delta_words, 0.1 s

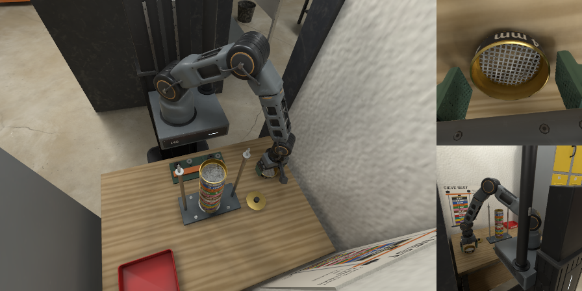R 283 773 428, -1 100 1, -95 0 -32, 94. Base. Camera 807, 6 82 57, 100 -8 0

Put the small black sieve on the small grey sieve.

R down 9 near 1 tipaway 0
